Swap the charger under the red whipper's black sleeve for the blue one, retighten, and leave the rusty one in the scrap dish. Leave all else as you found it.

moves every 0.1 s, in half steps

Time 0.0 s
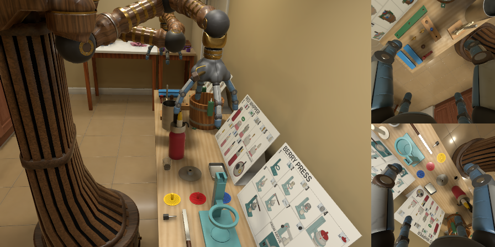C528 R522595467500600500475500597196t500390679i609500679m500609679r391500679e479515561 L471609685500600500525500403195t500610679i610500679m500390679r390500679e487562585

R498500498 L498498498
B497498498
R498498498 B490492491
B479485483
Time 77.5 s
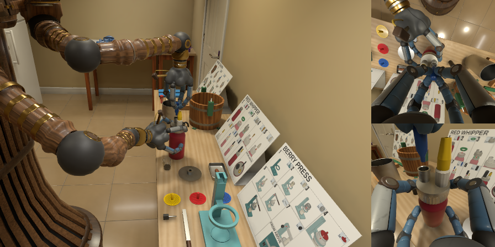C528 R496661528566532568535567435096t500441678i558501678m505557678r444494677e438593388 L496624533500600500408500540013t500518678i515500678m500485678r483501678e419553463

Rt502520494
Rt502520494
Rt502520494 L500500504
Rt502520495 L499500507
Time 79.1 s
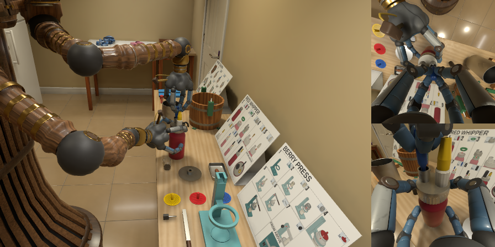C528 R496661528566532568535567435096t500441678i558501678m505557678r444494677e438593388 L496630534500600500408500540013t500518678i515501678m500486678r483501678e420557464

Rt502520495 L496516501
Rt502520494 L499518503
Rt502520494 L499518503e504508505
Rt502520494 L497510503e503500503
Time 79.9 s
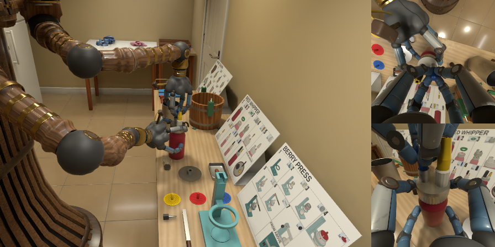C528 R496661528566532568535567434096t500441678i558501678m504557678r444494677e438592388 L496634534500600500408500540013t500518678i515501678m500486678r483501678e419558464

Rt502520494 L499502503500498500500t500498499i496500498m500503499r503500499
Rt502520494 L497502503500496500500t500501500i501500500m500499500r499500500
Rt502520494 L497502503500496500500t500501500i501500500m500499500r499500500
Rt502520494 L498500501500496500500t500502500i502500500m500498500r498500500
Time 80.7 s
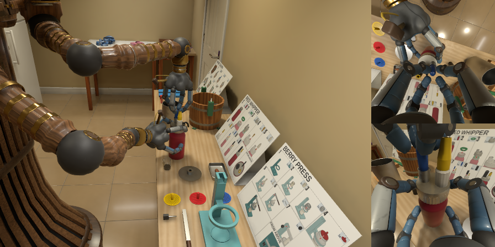C528 R496661528566532568535567435096t500441678i558501678m504557678r444494677e438592388 L496627535500600500407500537029t500526678i523501678m500477678r476501678e420556464

Rt502520495 L507458549i506499501m500493501r494499501e535478529
Rt502520494 L515482580e553488546
Rt502520494 L518508594500502500500e562504559
Rt502520494 L516530595e559520561
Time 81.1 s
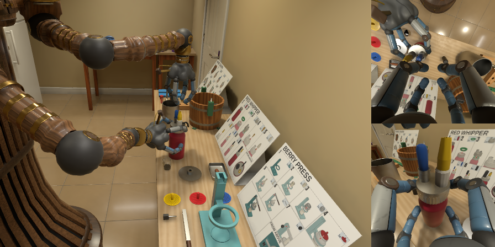C528 R496661528566532568535567435096t500442678i558501678m504557678r444494678e438592388 L499623549500600500407500537039t500529678i529500679m500471679r471500679e429553473

Rt502520495 L514548583e551528557
Rt502520495 L510566569e539540549
Rt502520494 L508578553501502497500e530546542
Rt502520494 L505588539e520552535
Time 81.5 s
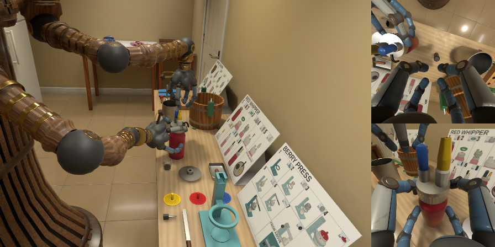C528 R496661528566532568535567434096t500441678i558501678m504557678r444494678e438592388 L502635564499600500407500538039t500530678i529500679m500471679r471500679e438560484

Rt502520494 L502594527e510556526
Rt502520494 L500594517502502499500e504558520
Rt502520494 L499586509e503550518
Rt502520494 L500570504e498542512
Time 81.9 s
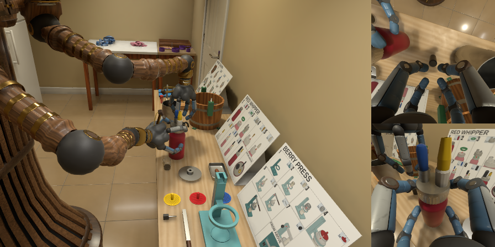C528 R496661528566532568535567434096t500441678i558501678m505557678r444494678e438592388 L503658570499600500408499539039t500530678i529500679m500471679r471500679e440572488

Rt502520494 L498538501e499524507
Rt502520494
Rt502520495 L497498499
Rt502520495
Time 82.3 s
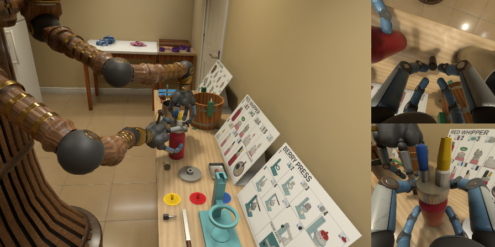C528 R496661528566532568535567434096t500442678i558501678m504557678r444494678e438592388 L503663570500600500408500539039t500530678i529500679m500471679r471500679e439574489

Rt502520494
Rt502520494 L498500501
Rt502520494
Rt502520494 L499500498
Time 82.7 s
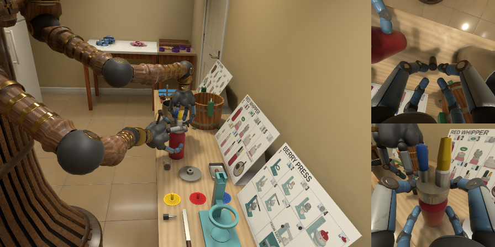C528 R496661528566532568535567434096t500441678i558501678m504557678r444494678e438592388 L503663570500600500408500539039t500530678i529500679m500471679r471500679e439574489

Rt502520494
Rt502520494 L498500501
Rt502520495
Rt502520495
Rt502520494 L498512501t500499500i498500499m500502499r502500499
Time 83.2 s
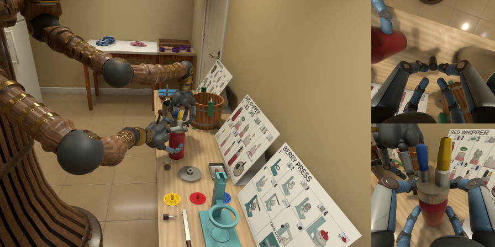C528 R496661528566532568535567434096t500441678i558501678m504557678r444494678e438592388 L503663569500600500408500539039t500530678i529500679m500471679r471500679e439574489

Rt502520494 L500538500t500496498i492500497m500508497r507500497
Rt502520494 L498550501t500499500i498500499m500502499r502500499
Rt502520494 L499548503t500496499i494500498m500506498r506500498e501524513
Rt502520494 L500538500t500494497i491500496m500509496r510500496e503516512
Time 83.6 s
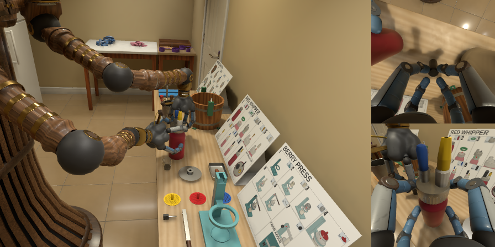C528 R496661528566532568535567434096t500441678i558501678m504557678r444494678e438592388 L503671569499600500408499539033t500527678i525500677m500475677r475500677e439580490

Rt502520494 L498530501t500501501i504500502m500497502r497500502
Rt502520494 L496522501t500504502i506500503m500493503r494500503
Rt502520494 Li507500503m500492503r493500503
Rt502520495 L501502502499500498500i503500501m500497501r497500501
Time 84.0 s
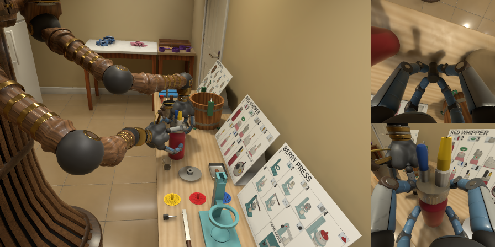C528 R496661528566532568535567434096t500441678i558501678m505557678r444494677e438592388 L503677569500600500408499539037t500528679i528500679m500472679r472500679e438582491

Rt502520495 Li501500500
Rt502520495i470481489 Li499500500r501500500
Rt502520494 Lt500499500
Rt502520494
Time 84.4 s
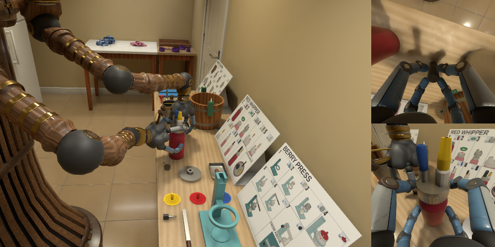C528 R496661528566532568535567434096t500441678i558501678m504557678r444494678e438592388 L503677569500600500408500539038t500529679i529500679m500471679r472500679e438582491

Rt502520494 L498498501
Rt502520495
Rt502520495
Rt502520494
Rt502520494
Rt502520494i471482489 Lt500497500i496500500m500503500r503500500
Rt502520494 L498498501500498500500t500495500i494500500m500505500r505500500
Rt502520495 L498498501500496500500t500495500i494500500m500505500r506500500
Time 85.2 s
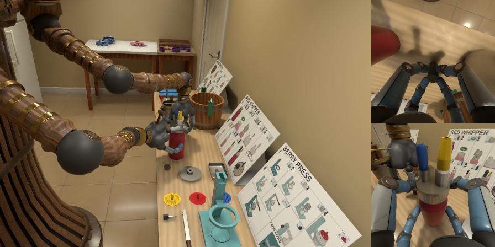C528 R496661528566532568535567434096t500441678i558501678m504557678r444494678e438592388 L503677569500600500408500538030t500524679i525500679m500474679r475500679e438582491

Rt502520495 L498498501500496500500t500496500i495500500m500506500r505500500
Rt502520494 L498500501500496500500t500496498i493500497m500506497r506500497
Rt502520494 L498500501500496500500t500492495i487500492m500512493r512500493
Rt502520494 L498496501500496500500t500490494i484500490m500515491r515500491
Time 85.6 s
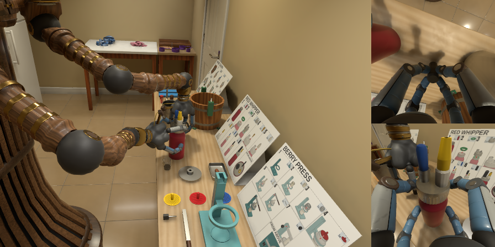C528 R496661528566532568535567434096t500441678i558501678m504557678r444494678e438592388 L503677569500600500407500536026t500522678i522500679m500477678r477500679e438582491

Rt502520495 L498482501i484500491r515500491
Rt502520495 L498462501t500490494i484500491m500515492r516500491
Rt502520494 L498440501500498500500i483500491e506468493
Rt502520494 L497422499500496500500e507456491
